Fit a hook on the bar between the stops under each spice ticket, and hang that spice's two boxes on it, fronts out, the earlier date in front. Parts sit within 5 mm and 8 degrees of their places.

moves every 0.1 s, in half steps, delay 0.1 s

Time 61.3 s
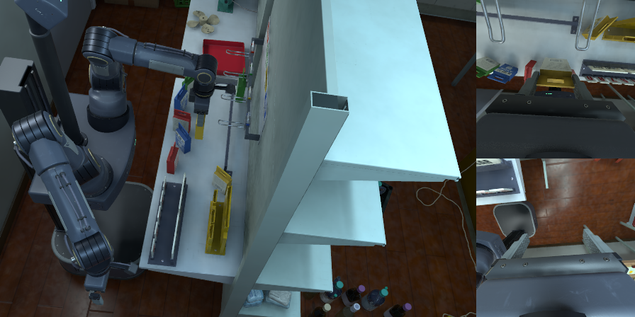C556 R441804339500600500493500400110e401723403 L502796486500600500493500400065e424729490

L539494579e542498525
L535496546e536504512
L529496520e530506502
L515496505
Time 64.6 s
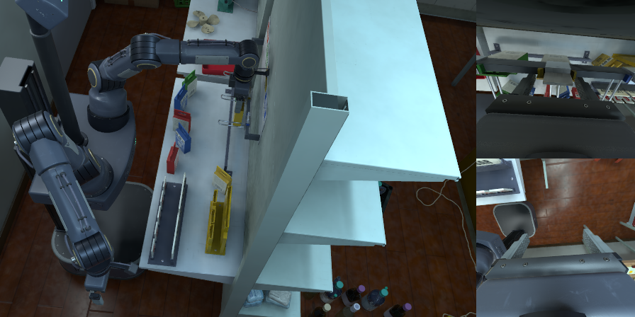C556 R441804339500600500493500400110e401723403 L532794501500600500492500400080e455738496

L435442468501536504500
L442440445503558505500e460482498
L451450419503574505500e472492488
L463468403503580505500e488504479
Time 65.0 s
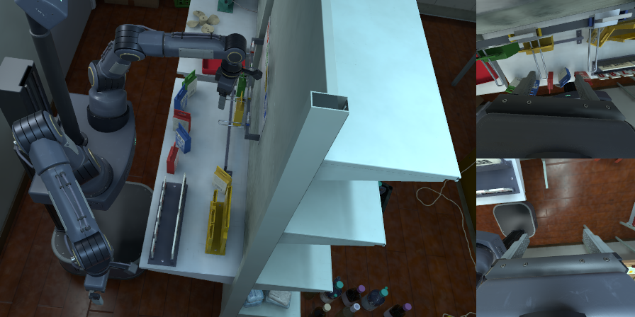C556 R441804339500600500493500400110e401723403 L519782492498600501461500408080e444731497

L479490396503582505500e506516473
L490508392503584505500e517526465
L500532402504582503500e522530462
L507552407504584501500e523534460
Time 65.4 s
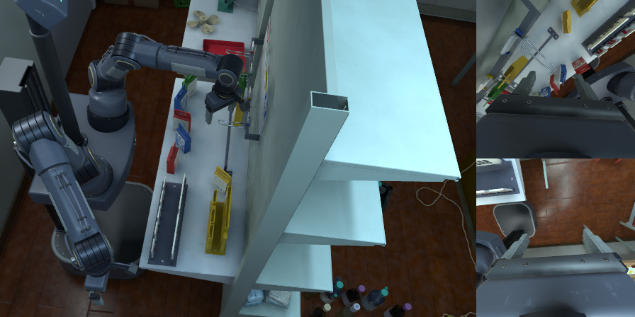C556 R441804339500600500493500400110e401723403 L515781469496600506415500447080e443734491

L514576423504584501500e520536461
L519590439502582500500e519536465
L524604454502578500500e519534469
L526608464504574499500
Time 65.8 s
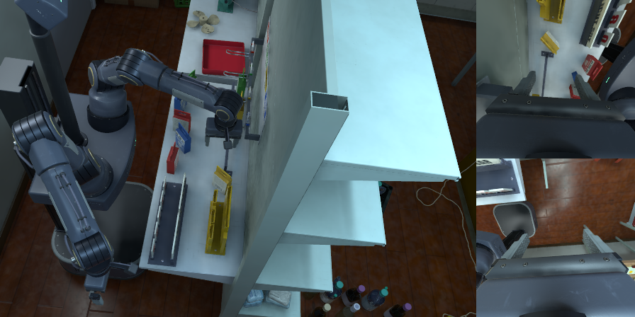C556 R441804339500600500493500400110e401723403 L519798453501599510400500506080e448742483

L523598476502562498500
L517580485500548498500
L511554494500532498500
L507534497500520498500
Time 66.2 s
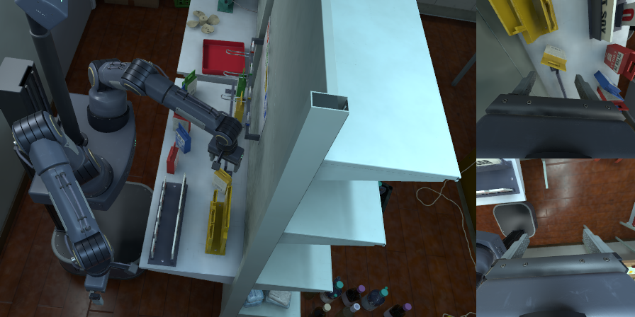C556 R441804339500600500493500400110e401722403 L524818448505599511411500546080e452748479

L502514498
hold
hold
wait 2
L498508502500500500497
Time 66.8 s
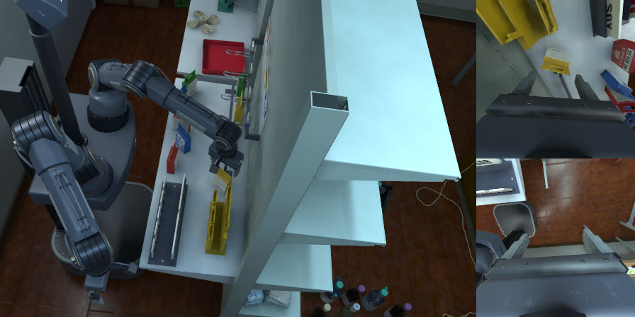C556 R441804339500600500493500400110e401722403 L525821447507599511414500551080e453749478

L498520502500500500496
L498538502
L498548502e499516484
L496542501500500500497e499516484
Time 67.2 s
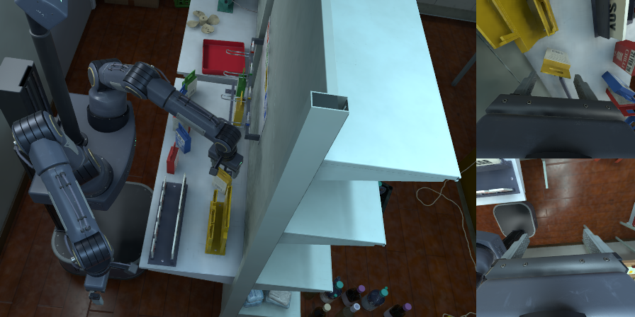C556 R441804339500600500493500400110e401722403 L525826447507599511414500551076e453750477

L496528501
L498514502500500498497
hold
L498498502500500500497
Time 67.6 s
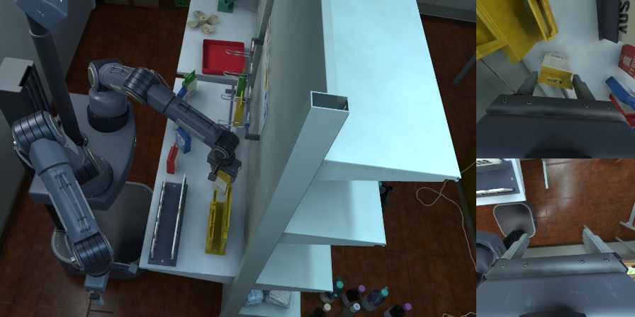C556 R441804339500600500493500400110e401722403 L524833447507599511414500551070e453752475

hold
L500498502498500500497
hold
hold
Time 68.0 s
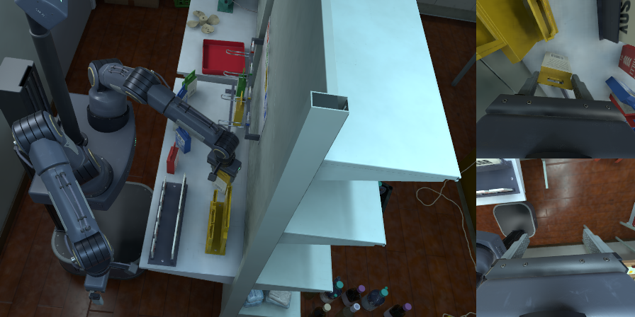C556 R441804339500600500493500400110e401722403 L524833447507599511414500551065e453752475

L498488502
L498472502500500500500
L491450504500494500500
L480434510500484500500
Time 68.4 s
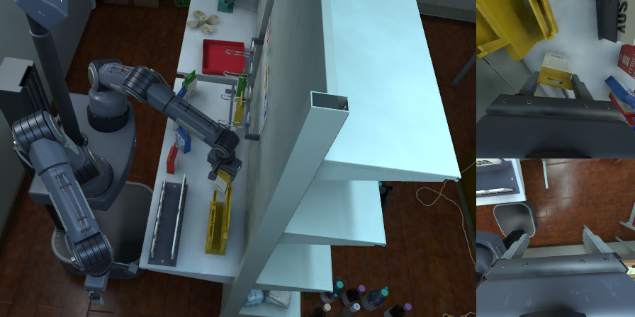C556 R441804339500600500493500400110e401722403 L525831447507599511414500551065e453751475

L459428520500466500500
L439432530500448500500
L426436542500432500500e434456513
L422436549500422500500e430458514
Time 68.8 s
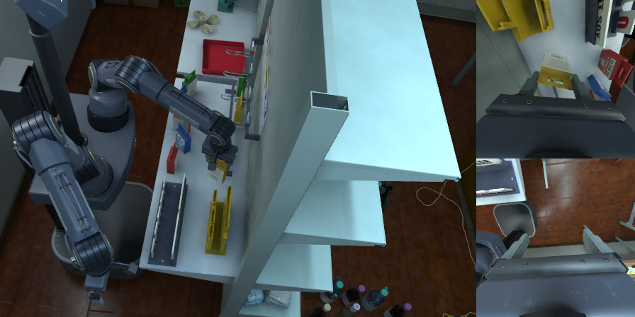C556 R441804339500600500493500400110e401722403 L517816451504599512405500530065e446743479

L429442555500420500500e439460520
L436446562500418502500e446462526
L447456569500420502500e454470525
L456462575500420500500e460476524
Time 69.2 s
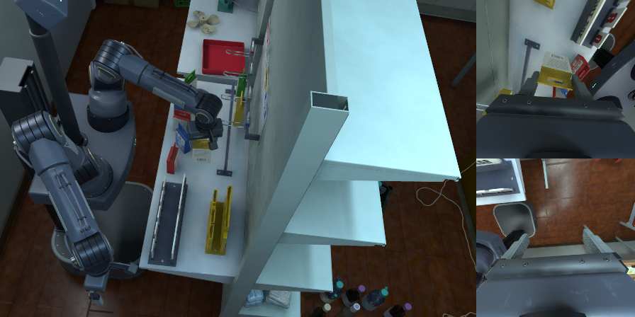C556 R441804339500600500493500400110e401722403 L502804462497599512404500471065e431734483

L470472584502420500500e470480525
L481480592502420502500e483484523
L497484593500422502500e498490518
L509484594500420500500e512496513
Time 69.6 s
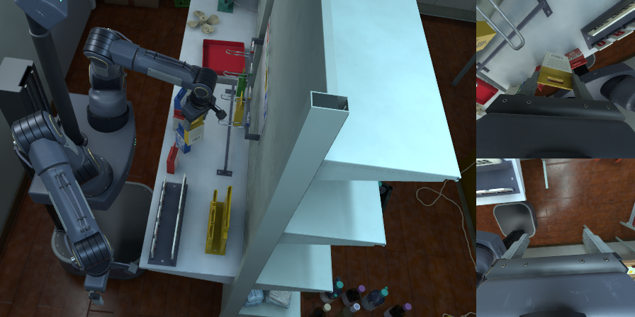C556 R441804339500600500493500400110e401723403 L495798479490599508437500423065e425729489

L529486588500422500500e531502506
L543486578500426500500e551510502
L557486563500438500500
L557488540502458500500
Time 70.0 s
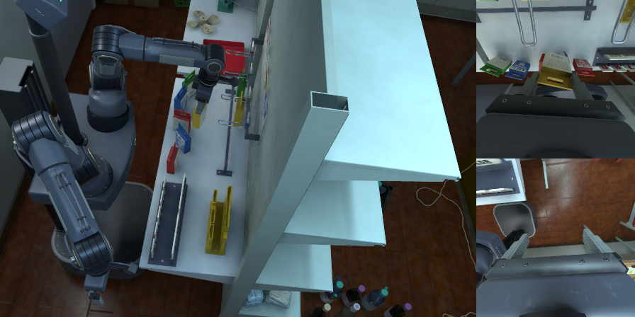C556 R441804339500600500493500400110e401723403 L501795497488599501490499401065e431730491

L547492520500478500500
L531496508500492500500
L514496503
L504498503
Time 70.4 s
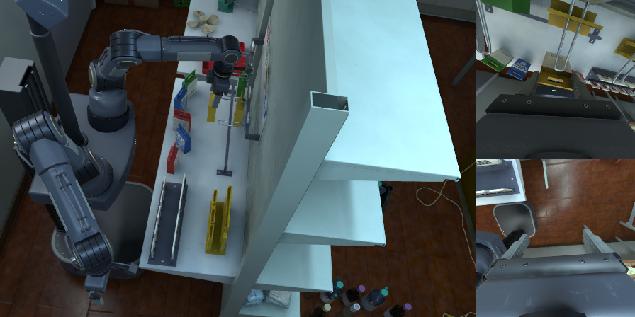C556 R442804339500600500494500400110e401723403 L511793502487599498511500401065e441733492

hold
hold
L508498502
L518498500
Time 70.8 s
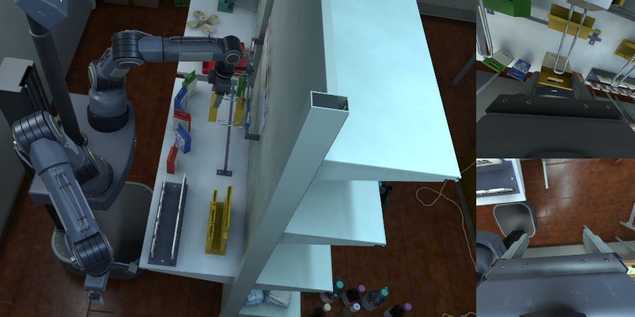C556 R441804339500600500493500400110e401723403 L512793502487599499511500401065e442733492

L531500500500498500500
L539500500
L547502499
L547506499e551528502
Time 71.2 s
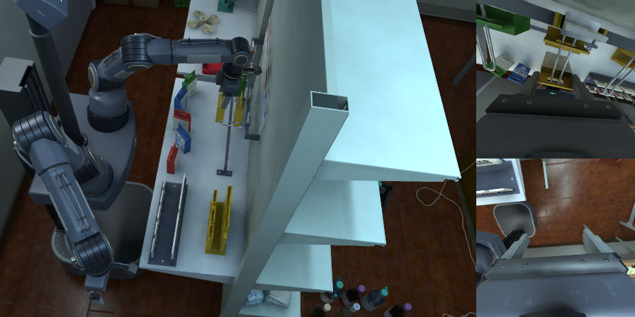C556 R441804339500600500493500400110e401723403 L518793502487599499512500401065e449736492

L539508500e543526501
L525504499498500500500e528518502
L510500502
L502498502
